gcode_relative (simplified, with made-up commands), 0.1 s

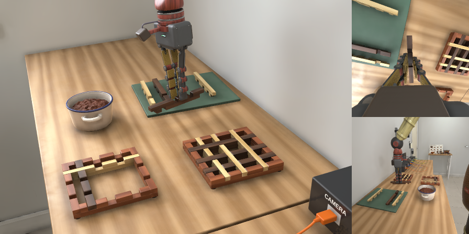R 662 -143 81, 2 -9 -100, 3 -100 9, 14. Base. Camera 146 -952 524, 46 75 -47, 84 -55 -5

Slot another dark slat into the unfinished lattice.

G91 G1 X-23.1 Y-12.1 Z-0.5 A0.1 B0.0 C-8.4 S4.3
